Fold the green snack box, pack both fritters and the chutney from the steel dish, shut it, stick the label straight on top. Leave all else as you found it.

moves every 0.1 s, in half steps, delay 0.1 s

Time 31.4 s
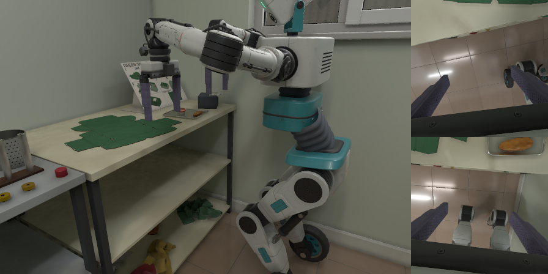C519 R512553552500600500556500583128e557498611 L464558468500600500556500583128e508506409

hold
R500496500 L500496500
R500486500e500486500 L500486500e500486500
R500472500e500470500 L500472500e500472500
R500458500e500460500 L500460500e500458500
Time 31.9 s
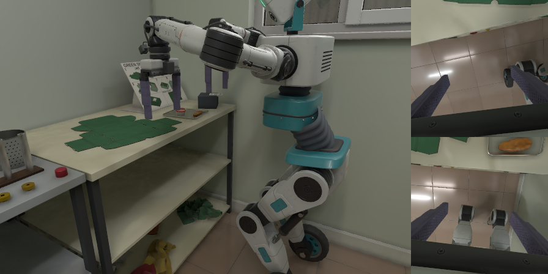C519 R512551552500600500556500583128e557497611 L463556468500600500556500583128e508505409

R500450500e500456500 L500450500e501450502
R500450500e501454497 L500448500e501448502
R500460500e500460500 L500458500e500458500
R500460500e500460500 L500460500e500460500
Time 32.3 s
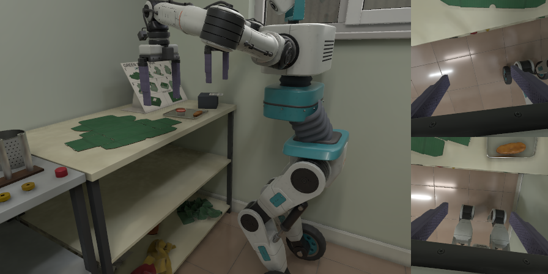C519 R512540552500600500556500583128e557487611 L464545468500600500556500583128e508494409

R500460500e500460500 L500462500e500460500
R500462500e500460500 L500462500e500462500
R500462500e500460500 L498462501e498462501
R500462500e500462500 L498462501e498462501
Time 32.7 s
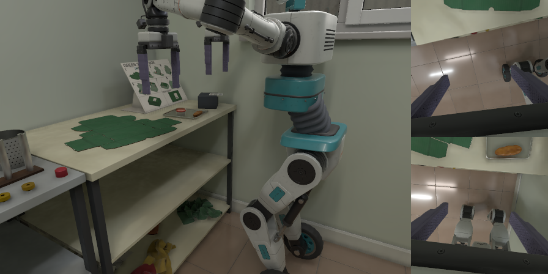C519 R512531552500600500556500583128e557478611 L464536468500600500556500583128e508485409

R500462500e500462500 L500462500e500462500
R500464500e500462500 L500462500e500464500
R500470500e498466501 L500470500e499470498
R500482500e499476503 L500482500e499482498
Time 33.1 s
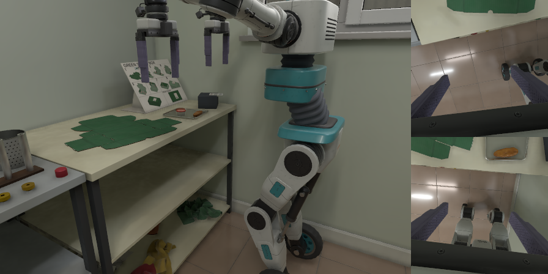C519 R512523552500600500556500583128e557469611 L463528468500600500556500583128e508477409

Le501494497
hold
L500500500
hold
hold
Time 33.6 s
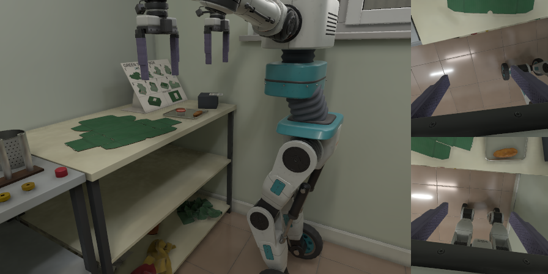C519 R512522552500600500556500583128e557466611 L463527468500600500556500583128e508474409

B500500501
B501500505
B501500512
B502500519
B503500525
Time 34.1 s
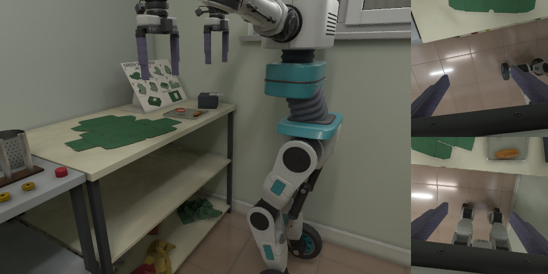C519 R511522551500600500555500584128e555466610 L464526466500600500555500584128e510474408

L501500497 B504500531
B505500537
R499500498 B505500543
B506500548
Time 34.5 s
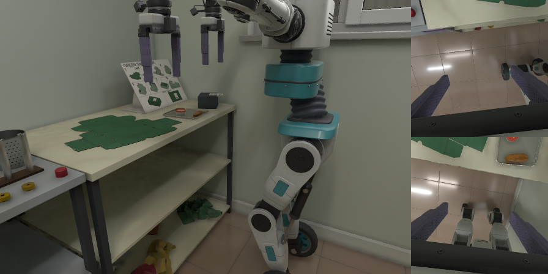C519 R506522544500600500547500588128e545466607 L468526454500600500547500588128e518475401

B506501553
B507501558
L501500497 B508500563
B508500567
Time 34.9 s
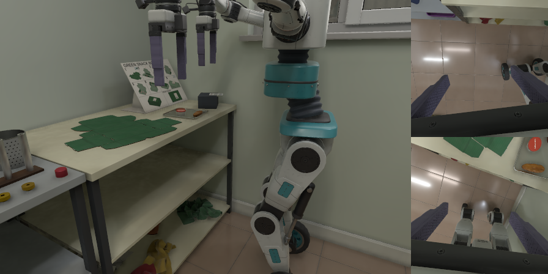C519 R500522530500600500531500595128e528466598 L477526435500600500532500595128e536475391

B508501571
B509501574
R501500497 B509501576
B509500578
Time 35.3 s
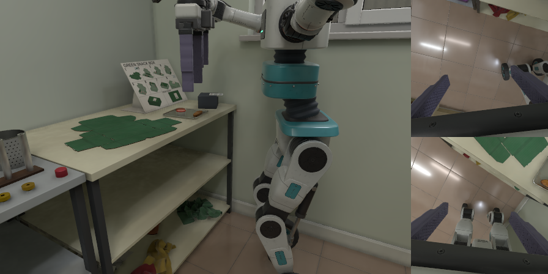C519 R496522513500600500513500599128e508466583 L491526415500600500513500599128e561476382

L503500501 B510500580
B510501582
B510501583
B510501583
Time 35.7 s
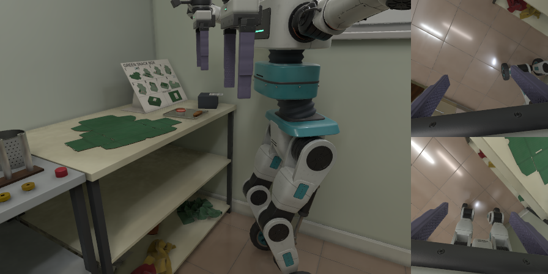C519 R496522487500600500485500599128e490466561 L519526392500600500485500599128e591476379

B510501582
B510501581
B510500580
B509500578
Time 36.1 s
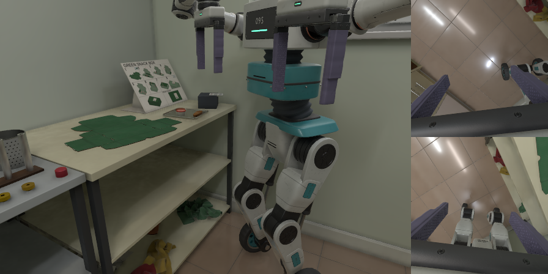C519 R503522464500600500460500592128e477466534 L548526378500600500460500592128e621476384

B509501575
B509501573
B508501570
B508500566
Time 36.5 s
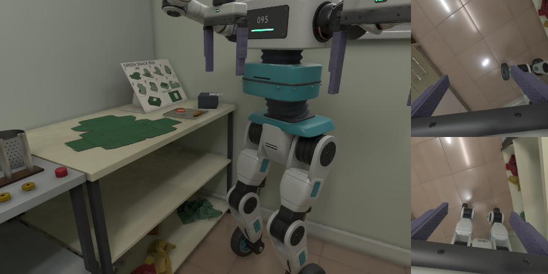C519 R513522445500600500440500580128e472466507 L578526372500600500440500580128e648476395

B507500561
B507500557
L500500500 B506501552
B506501547
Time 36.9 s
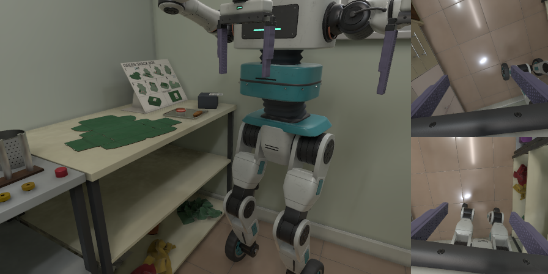C519 R525522432500600500425500567128e473466485 L603526373500600500426500567128e667476409

B505500541
R498500501 B504500535
B503500529
L500500500 B503500523
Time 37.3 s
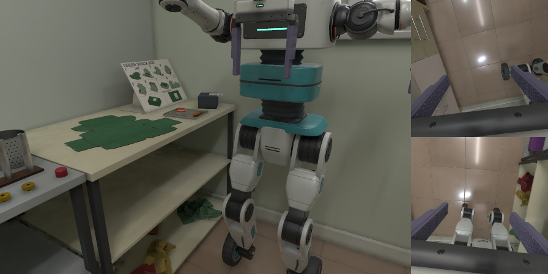C519 R535522424500600500417500556128e476466470 L619526376500600500417500556128e678476420

B502500517
R498500501 L497500499 B501500510
B502500504
B509500501
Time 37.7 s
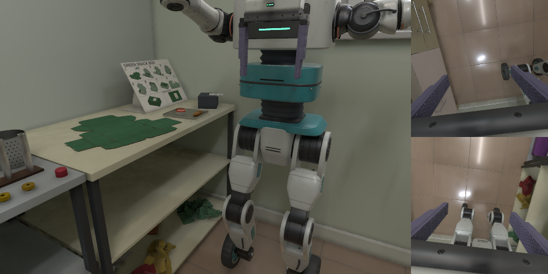C519 R539522422500600500414500552128e478466464 L626527378500600500414500552128e682475425

R499500498 B523500500
B538500500
B549500500
B553500501
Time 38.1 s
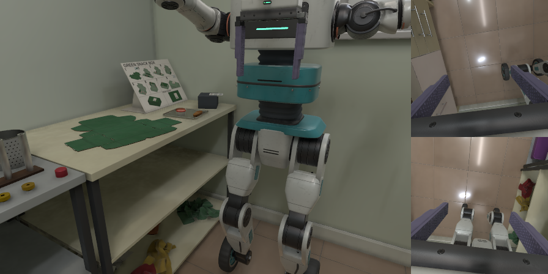C519 R535521414500600500414500552128e473466456 L621526370500600500414500552128e677475418

B551500501
B543500501
B529500500
B513500500
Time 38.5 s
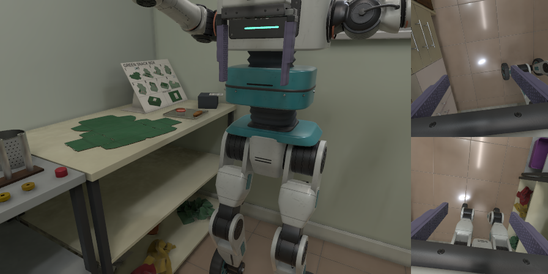C519 R524522396500600500414500551128e462466437 L611527353500600500414500552128e666475399

B502500498
B499500492
B500500485
B503500478
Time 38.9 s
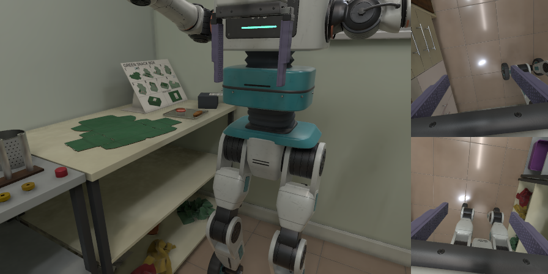C519 R521522392500600500414500552128e459466434 L608526348500600500415500552128e663474395

L497500499 B504500471
R498500501 B505500465
B506500459
L499500498 B507500454
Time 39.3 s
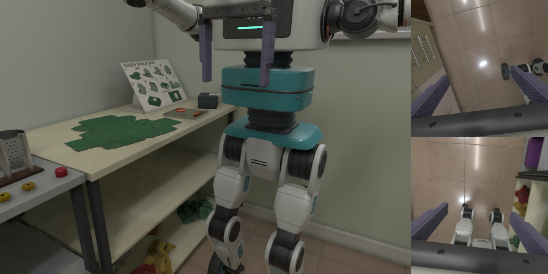C519 R514522394500600500419500558128e455466442 L597526343500600500419500558128e655474384

B507499448
B507499443
R498500501 B508500438
L498500501 B508500434
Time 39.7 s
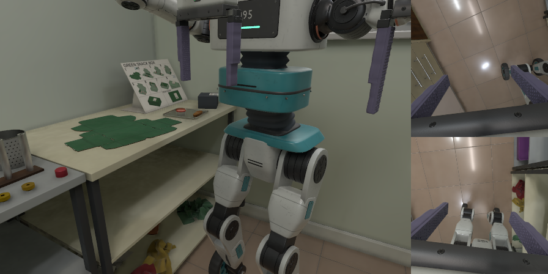C519 R497522400500600500430500571128e449466456 L570526335500600500430500572128e637474367

B509499430
B510499427
B510499424
B510499422
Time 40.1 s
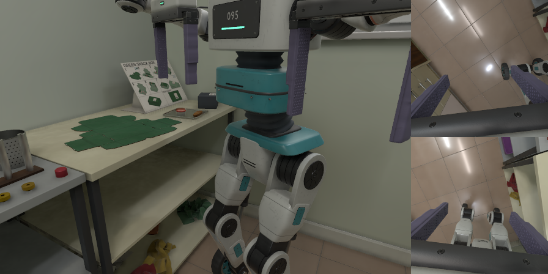C519 R479522411500600500447500585128e443466476 L537526332500600500447500585128e608473349

B510499420
B510500418
B510500418
L497500499 B510499418
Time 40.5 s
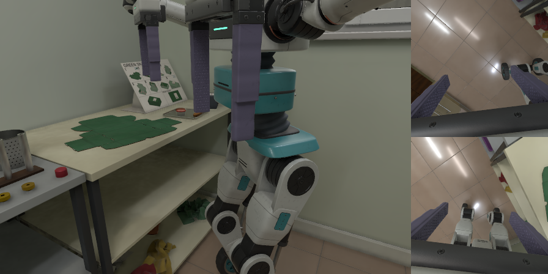C519 R462522428500600500470500595128e443466500 L498526337501600500470500595128e572473336

B511499418
B511499419
L500500500 B510499421
B510499424
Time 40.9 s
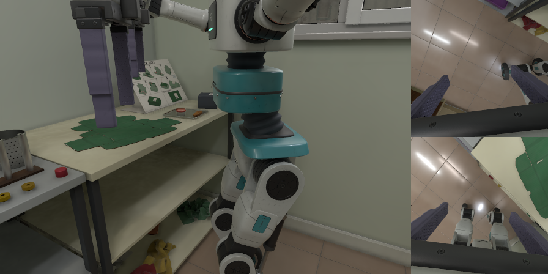C519 R449522449500600500495500600128e449466524 L461526353501600500495500600128e532473333

B509500426
B509500429
B509499433
B508499437
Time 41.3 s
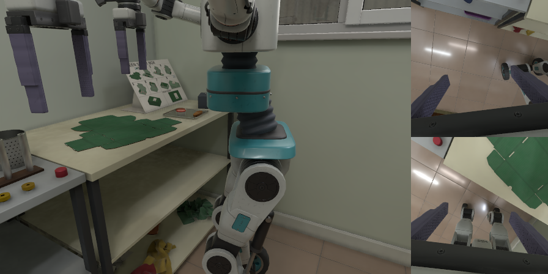C519 R443522468500600500515500599128e460466543 L435527371501600500515500599128e496473339

L500498500 B507500441
B507500446
B506500452
B506500458
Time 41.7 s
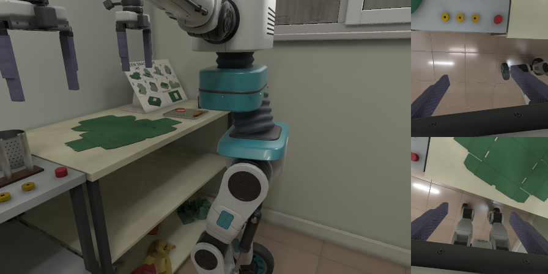C519 R441522489500600500536500593128e471466557 L413526396500600500536500593128e469473349

B505500463
L502500499 B504499469
B503499476
L500500500 B502500483
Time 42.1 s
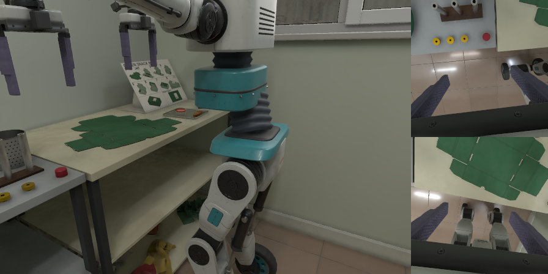C519 R441522501500600500547500588128e480466564 L403526411500600500547500588128e453474358

R501500497 L499502498 B501500490
B500500496
hold
hold
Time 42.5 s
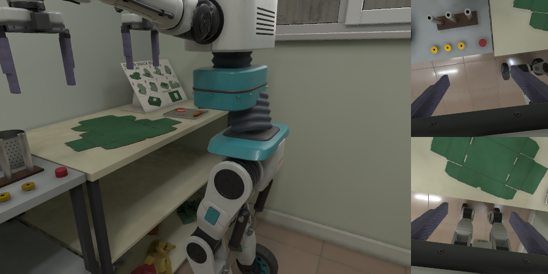C519 R442522504500600500550500587128e483466566 L400527416500600500550500587128e449474361

L500500500
hold
hold
hold
L498504501502498499500
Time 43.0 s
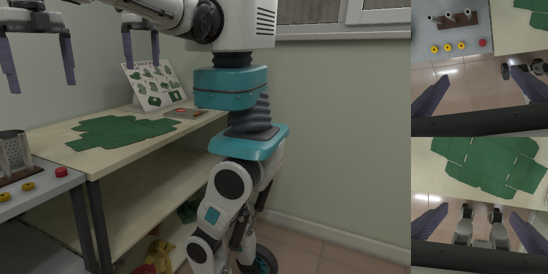C519 R442522504500600500550500587128e483466566 L400526416500600500550500587128e449474361

L494510502506496498500
L491518504509496496500
L488526508511494495500
L487534513513492494500
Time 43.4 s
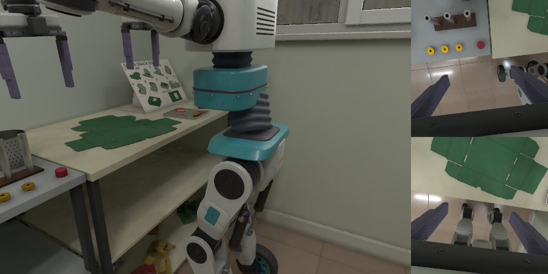C519 R442522504500600500550500587128e483466566 L399529417502600505547494588128e448479361

L484542523516492492500
L482548531518494490500e479564512
L480552542517496489500e472568519
L478554556517498489500e465562531
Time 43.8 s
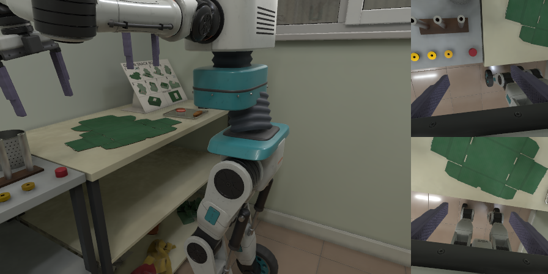C519 R442522504500600500550500587128e483466566 L395539422509598518542480589128e445488362

L477554573517500489500e461556538
L481556583512504489500e454550550
L482550592509508492500e453540556
L482544599507510496500e450530565
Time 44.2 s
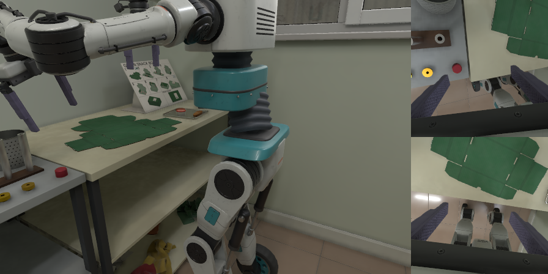C519 R442522504500600500550500587128e483466566 L391550436517595528540468586128e436501371

L484536602503512498500e448520573
L486528601498516501500e449508578
L484518598495516503500e451494581
L483510589493516507500e455482581
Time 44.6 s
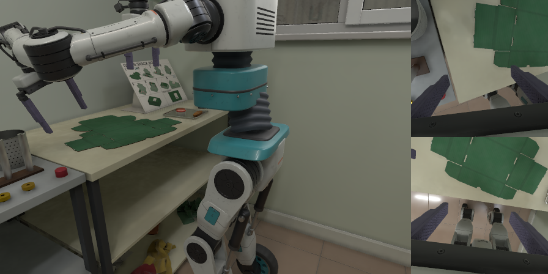C519 R442522504500600500550500587128e483466566 L387559461523594526549465580128e424506388

L480502578489516512500e462472576
L479496569488514515500e469468572
L477490559487512516500e475464567
L475486546487512516500e483464557
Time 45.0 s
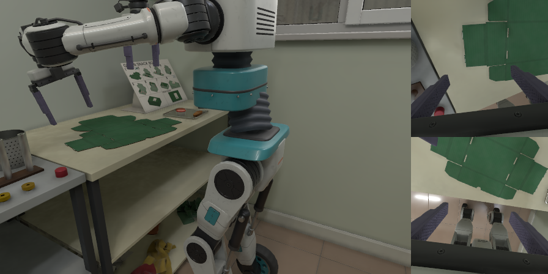C519 R442522504500600500550500587128e483466566 L382559478517597516561477576128e415501405

L476484536490510517500e486464548
L477486527490506514500e493468536
L482486519492504510500e496474529
L487490513496504508500e498484518
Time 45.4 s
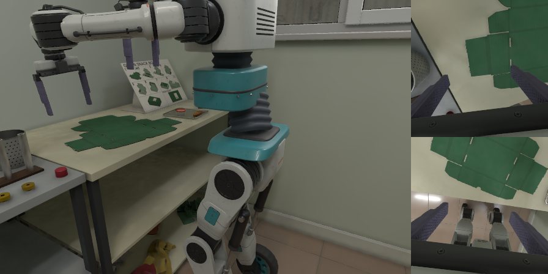C519 R442522504500600500550500587128e483466566 L377556486507600506567491573128e412493417

L494494506e498492508
L498498501499500503500
hold
L500500500
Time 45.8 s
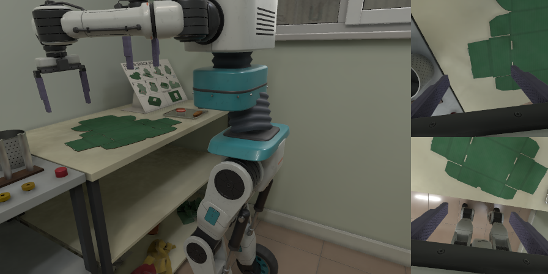C519 R442522504500600500550500587128e483466566 L376554487504600504569494572128e412490420

hold
R501506509500500500460
R507524532500504500460
R512540557498506501460
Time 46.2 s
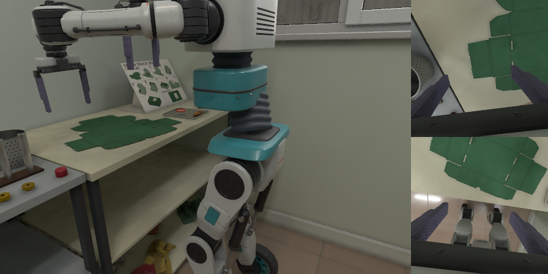C519 R442523506500600500550500587128e483467567 L376554487504600504569494572128e412490420

R515550572498508501500
R516556578498508501460
R516558578498508501460
R516558581498508501464
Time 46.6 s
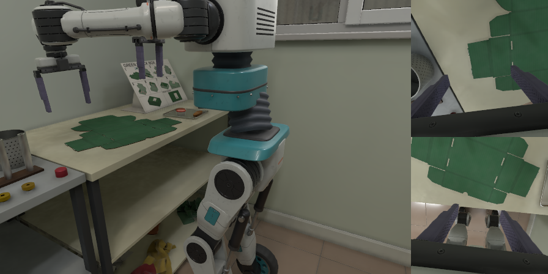C519 R446534522499600498555502583076e490474580 L376554487504600504569494572128e412490420

R516556581498508501500e553530554
R516556581500508500500e554526548
R516558581500508500500e555528542
R518558580498508501500
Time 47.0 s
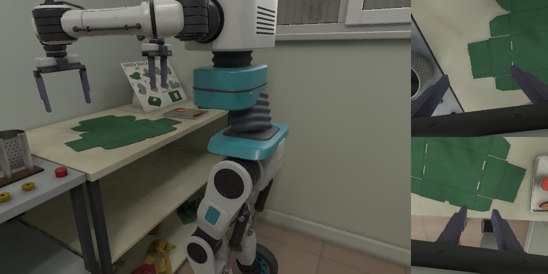C519 R449547540498600497560503580051e502481593 L376554487504600504569494572128e412490420

R518556580498508501500
R516556581498508501500
R515556579498510501500
R515554576500508500500
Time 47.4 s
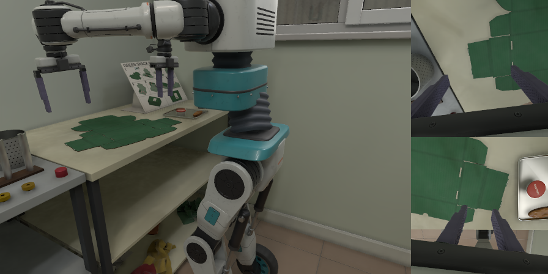C519 R453560558497600496565506576051e516488601 L376554487504600504569494572128e412490420

R513546566501506502500
R509534549501506502500
R505516525
Re500494500
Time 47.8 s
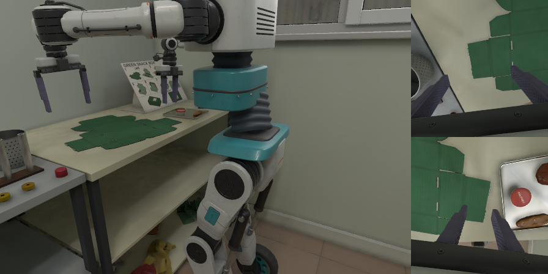C519 R455569571496600496569506572051e525493605 L376554487504600504569494572128e412490420

R499500498500500500500
R499500498
R499508498 L500512500500500500460
R499526496 L499544498500500500460
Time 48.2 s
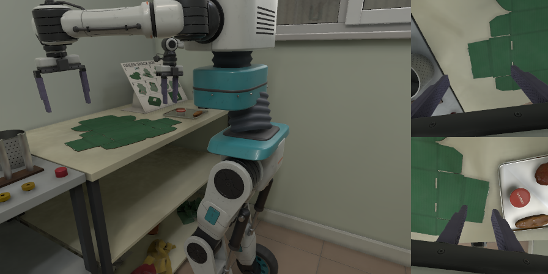C519 R455570571496600496569506572051e526492605 L376555487504600504569494572128e412490420

R498544494 L499578496500500500460
R498550494 L501594497
R498552494 L501596497500502500460
R500552493 L502586499500502500462
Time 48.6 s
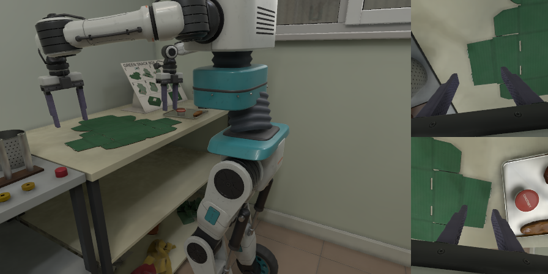C519 R455579569496600496569506572051e524496604 L376572486504600504569494572078e412497420

R500548493 L500574500
R501536497 L500560500
R499528498 L500546500e504512502
R500522500e493504497 L500536500
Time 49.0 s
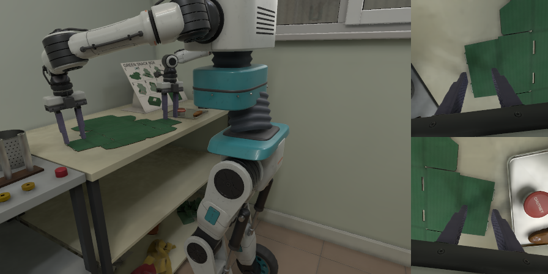C519 R455589568496600496569506572051e523501603 L376587486505600504569494572050e413505422

R500518500 L500524500
R500508500 L502512499
R500506500 L499506498
hold
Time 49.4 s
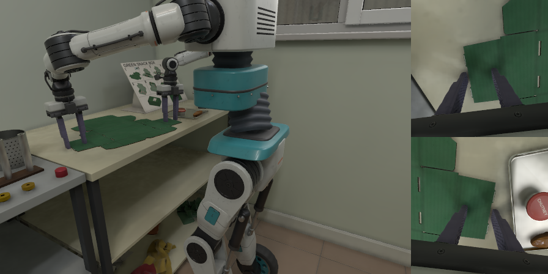C519 R455591568496600496569506572051e522502602 L376591486504600504569494572050e414506423

hold
R493504493 L507504507
R486500486 L514500514
R484492484 L516492516
R489482488 L513482513
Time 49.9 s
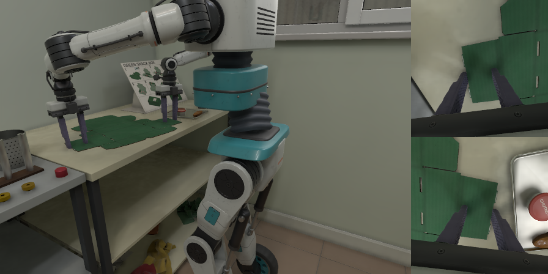C519 R454591568497600497569505572051e521502602 L377591487503600503569495572051e414506423

R488470486 L514472514
R484464484 L518466519
R480464477496500505500 L521466524
R475464473 L525466527
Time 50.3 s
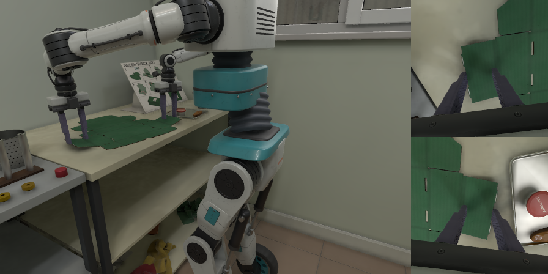C519 R453586567498600497569504572052e520500602 L377586487502600502569497572052e413504422

R472466469 L528470531
R473476470 L528478531
R488498486 L513500515
R506522506 L495522496506502494500
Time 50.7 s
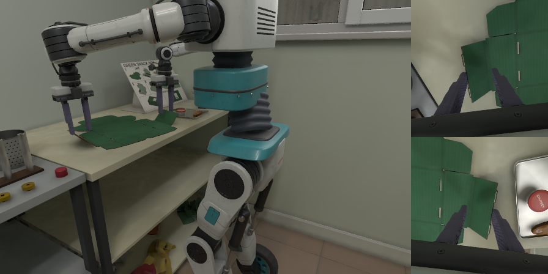C519 R450578563497600498569503572052e516497601 L381578491502600502569497573051e413501423

R519536518490500509500 L483536485512502489500
R521538520484500516500 L481540482516500484500
R516540516479500519500e571514520 L484540484519500482500
R509536510481500518500 L491536490519500482500
